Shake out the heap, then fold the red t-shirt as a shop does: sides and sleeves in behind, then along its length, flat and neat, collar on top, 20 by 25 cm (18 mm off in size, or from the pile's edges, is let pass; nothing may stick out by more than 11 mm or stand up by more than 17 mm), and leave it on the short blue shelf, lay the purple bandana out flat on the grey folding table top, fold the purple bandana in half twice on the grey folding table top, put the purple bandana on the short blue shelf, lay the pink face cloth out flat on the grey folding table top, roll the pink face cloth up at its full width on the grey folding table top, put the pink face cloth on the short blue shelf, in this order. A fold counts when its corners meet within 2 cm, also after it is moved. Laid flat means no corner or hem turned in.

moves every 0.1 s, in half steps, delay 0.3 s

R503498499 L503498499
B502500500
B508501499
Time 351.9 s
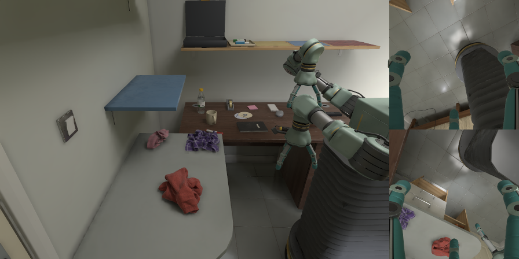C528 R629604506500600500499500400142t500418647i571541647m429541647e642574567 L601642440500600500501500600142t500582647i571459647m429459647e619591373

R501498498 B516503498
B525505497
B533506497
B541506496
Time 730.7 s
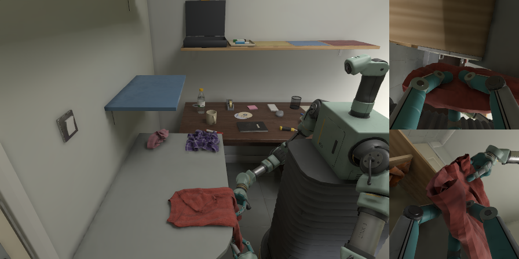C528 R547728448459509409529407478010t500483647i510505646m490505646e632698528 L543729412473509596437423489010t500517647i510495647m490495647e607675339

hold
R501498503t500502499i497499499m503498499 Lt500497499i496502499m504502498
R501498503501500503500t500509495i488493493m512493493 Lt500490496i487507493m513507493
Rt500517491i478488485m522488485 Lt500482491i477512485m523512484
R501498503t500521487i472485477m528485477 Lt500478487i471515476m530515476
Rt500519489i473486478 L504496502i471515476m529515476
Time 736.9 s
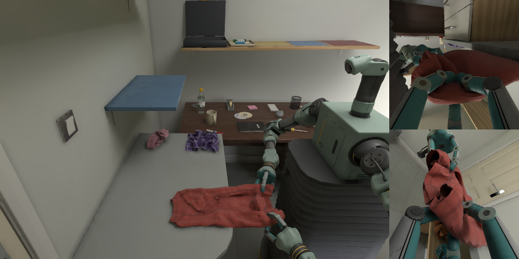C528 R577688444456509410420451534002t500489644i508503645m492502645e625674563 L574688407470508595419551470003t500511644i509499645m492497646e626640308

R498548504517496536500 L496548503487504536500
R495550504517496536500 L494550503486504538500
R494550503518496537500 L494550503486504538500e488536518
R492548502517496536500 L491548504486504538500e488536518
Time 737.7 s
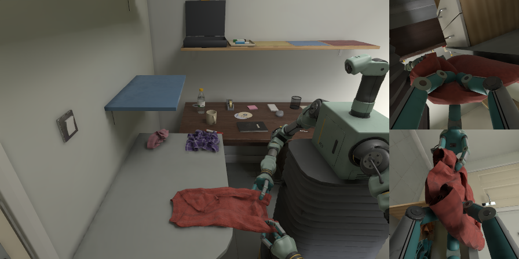C528 R575702445457508410439424522002t500489644i508503645m492502645e637684557 L573702408470509595407518469003t500511644i509499645m492497646e624649312

R478536506515498531500e518528459 L477536504489502533500
R482528504513498523500e507520470 L483528502491502525500
Re502510483 L489516503494502515500
R495506502503500506500
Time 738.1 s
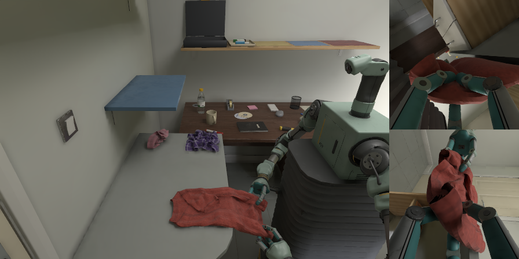C528 R572710445458508410456411513002t500489644i508503645m492502645e645692549 L569710409471509595404494471003t500511644i508499645m492497646e622656316

hold
hold
hold
hold
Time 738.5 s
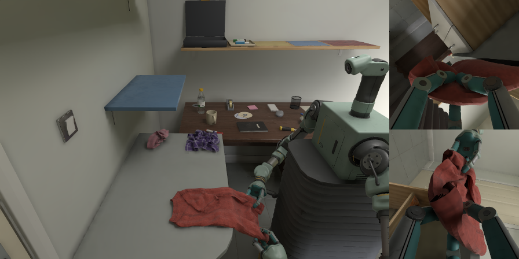C528 R569714446458509410465407507002t500489644i508503645m492502645e646694545 L567714409471509595405483473003t500511644i508499645m492497646e621659318

Rt500513492i478488483m522490483 Lt500486491i476510482m524512481
Rt500498499i496499495m504500495 Lt500501498i494499494m506501494
Rt500481502i516510501m484512501 Lt500518501i515487500m485489500
Rt500477503i522514502m478515502 Lt500523503i521484502m479486502
Rt500479503i523515503m477516503 Lt500522503i524483503m476485502
Rt500491501i512508501m488508501 Lt500510501i513492501m487492501
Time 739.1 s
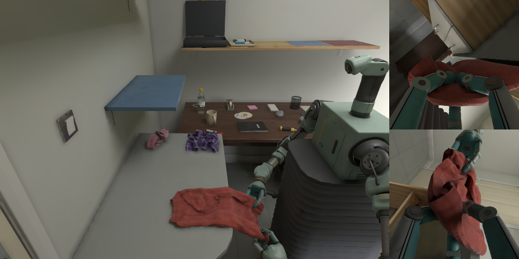C528 R569714446458509410465406507005t500487643i509504644m491503644e646694544 L567714409471509595405482473005t500513644i509498644m491496645e621659318

Ri504502500m496503500 Lt500502500i504497500m496497500
hold
Ri499499500 Lt500497499i496502499m504503499
Lt500494499i492505498m508505498
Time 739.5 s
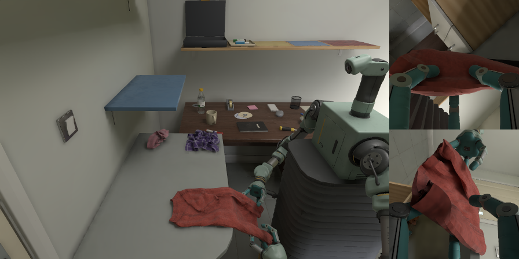C528 R569714446458509410466406507054t500465647i530518647m470518647e646694544 L567714409471509595405482473055t500536647i530482646m469482647e621659318

Lt500494499i492505498m508505498
Li495503499m505503499
Li498501500
Li500500501m500500501
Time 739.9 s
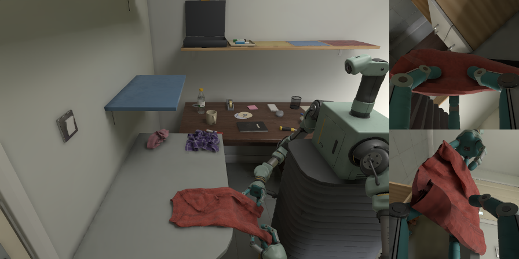C528 R569714446458509410466406507054t500465647i530517646m469518646e646694544 L567714409471509595405482473048t500533646i527484646m473484646e621659318

Li501500501m499499501
Lt500500501i502499501m498499501
Le506508501
Le519516503
Le529526505
Le535530508
Le538532509
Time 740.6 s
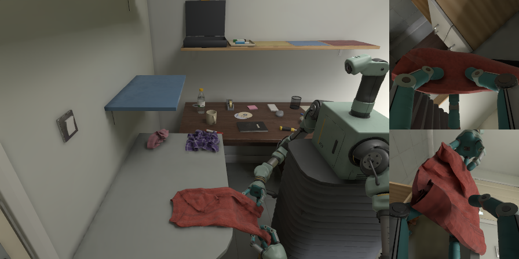C528 R569714446458509410465406507054t500465647i530517646m469518646e646694544 L567714409471509595405482473040t500529646i524486646m476486646e621659318

Le537534511
Le538534514
Le537536516
Le538536518
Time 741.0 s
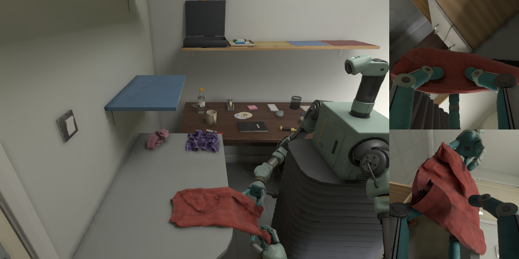C528 R569714446458509410466406507054t500465647i530517646m469518646e646694545 L567714409471509595405482473041t500529646i525486646m476486646e626664319

Le537538520
Le538538523
Le538540527
Le537540532
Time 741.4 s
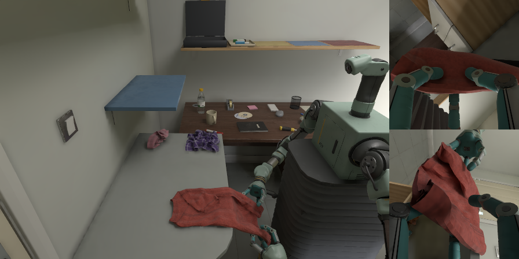C528 R569714446458509410466406507054t500465647i530517646m469518646e646694544 L567714409471509595405482473041t500529646i525486646m476486646e633669321

Le535542535
Le536544538
Le534546542
Le533546548
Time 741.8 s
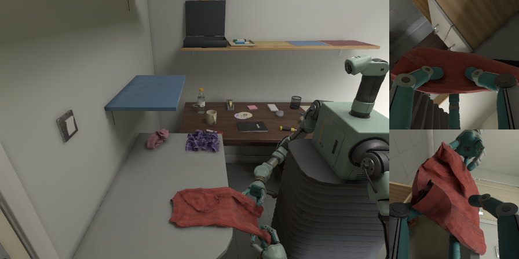C528 R569714446458509410466406507054t500465647i530517646m469518646e646694544 L567714409471509595405482473041t500529646i525486646m476486646e640676325

Le531546551
Le528546557
Le526546562
R506496510 L502496492e520534547
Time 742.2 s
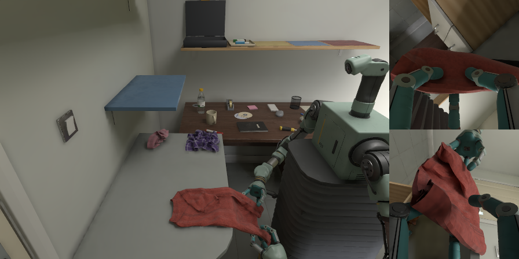C528 R569714446458509410465406507054t500465647i530517646m469518646e646695545 L567714409471509595405482473041t500529646i525486646m476486646e646683332

R509496525 L505496478
R518494551 L510496457
R524492572 L514492437
R527486588 L517486423
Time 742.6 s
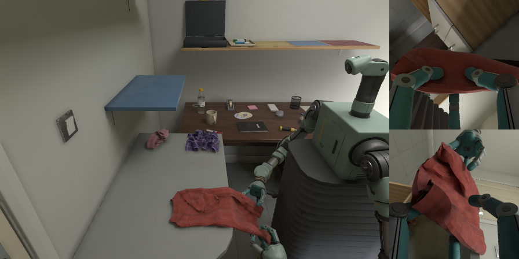C528 R569714446458509410466406507054t500465647i530517646m469518646e646694545 L567714409471509595405483473041t500529646i525486646m476486646e651690341

R526478594 L516478416
R520464579507498504500 L513464425500494496500t500505500i505497501m495497501
R511448554518496505500 L507448442498488487500t500506500m494497501
R501436528526494507500 L501436464494482481500
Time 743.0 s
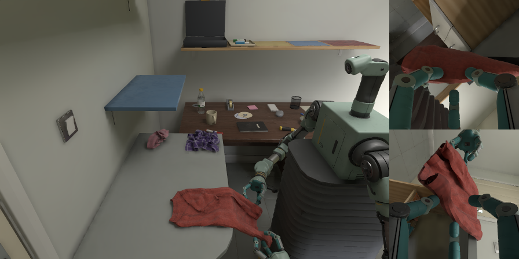C528 R573713456458509410465406507054t500465647i530517646m469518646e652691551 L568713400471509595405482473041t500529646i525486646m476486646e653688338

R495430513526496507500 L495432479493480480500
R492430507524496506500 L493430487493482480500e529468472
R494436506522498505500e411396563 L493436492495484484500e520472477
R495442504518498505500e429416543 L496444495496486486500
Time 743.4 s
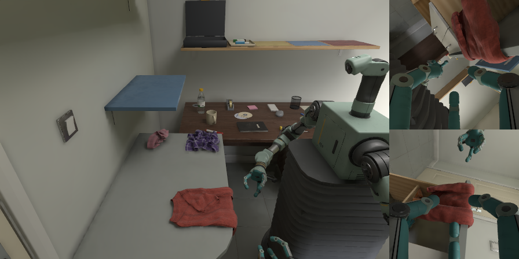C528 R575706467459515410467405499054t500465647i530517646m469518646e652681564 L570706389466512593406487468051t500534646i529483647m471483647e657682331

R496448503514498503500e463454521 L495452497497488489500
R496454500512498502500e490486506 L496456500497490489500
R494456499514498503500e501504498 L494456499497490489500
R491454500518498505500e497510494 L491454500496486486500
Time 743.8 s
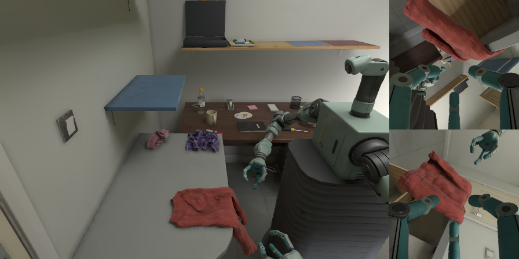C528 R574696468460526412471405485054t500465647i530517646m469518646e638664575 L568696387459520589409496459053t500535646i529483647m470483647e662676326

R485444499526496507500e480510487 L487446500493480480500
R478438495534496509500e459510480 L479438505491476475500
R469434490538494509500e434508471 L472434510491472470500
R460436485540496510500e408498464 L465436515491472470500
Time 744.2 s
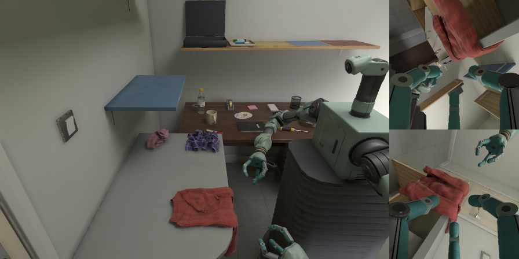C528 R573689468460532414473406477054t500465647i530517646m469518646e636663576 L567689386455525586412501453053t500535646i529483647m470483647e662672322

R453440481541496509500e388482459 L458438518491470470500
R447442476541496509500 L454442523491470470500
R445446472541494509500 L449446522492470468500
R443454471540494510500 L445452522490470467500
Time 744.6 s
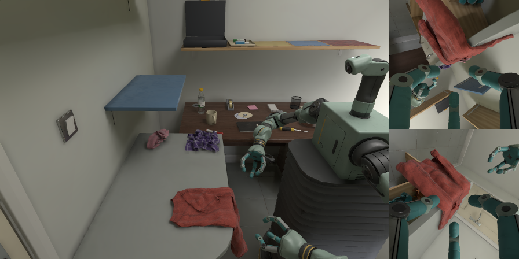C528 R568679467461547421479412458054t500465647i530517646m469518646e627664572 L562679387448537577420511440053t500535646i529483647m470483647e657660314

R441460470540494510500 L443458521490470467500
R438470471540494510500 L439466524489468469500
R435478469541494509500 L436476525489468469500e367506539
R429488468541496509500 L430484528489470471500e363506551
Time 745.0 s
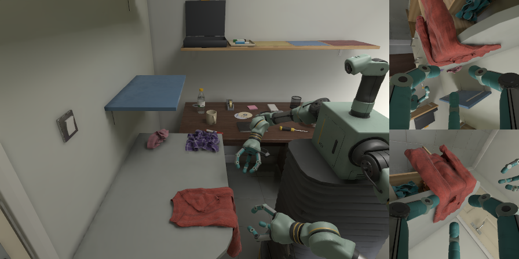C528 R559671464460561431484422440054t500465647i530517646m469518646e606657564 L554672390444549567432519429053t500535646i529483647m470483647e641652310

R421494466540496510500 L422490530489472471500e363504560
R413498464540496510500 L415494535490472472500e363500571
R411502463537494511500 L412498536490472472500
R409504462536496508500 L411502538490474472500
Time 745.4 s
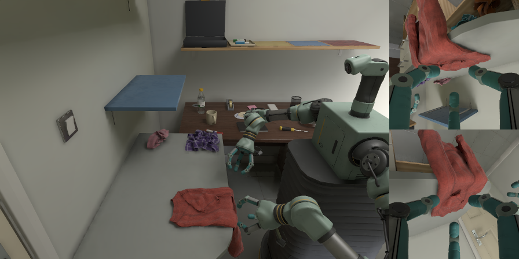C528 R547667458458574448491439421054t500465647i530517646m469518646e589646553 L542668394444565551453526416053t500535646i529483647m470483647e620653315

R411510463534496509500 L414506537489474474500
R418510467532496508500 L422508535492478477500
R435512473526496507500 L435510528493482483500
R457508483518498505500 L457506520495488488500e452480542
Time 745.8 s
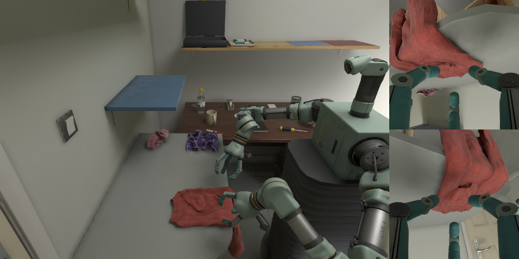C528 R531668452455582464496458409054t500465647i530517646m469518646e577636539 L527668400449577539471527408053t500535646i529483647m470483647e598652327

R479504493 L478502511497492494500
hold
hold
hold
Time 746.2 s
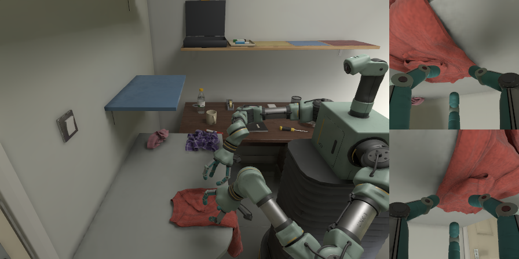C528 R519670448453585476500472404054t500465647i530517646m469518646e570630527 L516670404455584531484526405053t500535646i529483647m470483647e585649338

R502498501 B503500500
B513500500
B526500500
B537500500
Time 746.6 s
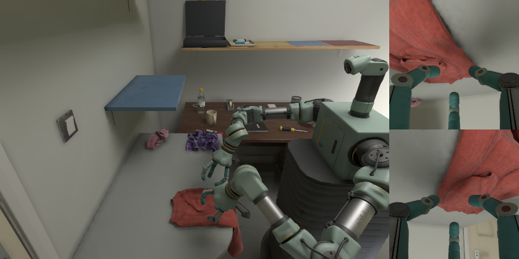C528 R518671447453585478500475403054t500465647i530517646m469518646e570630526 L514671405456585528487525404053t500535646i529483647m470483647e583648339

B542500499
B540500499
B533500500
B520500500
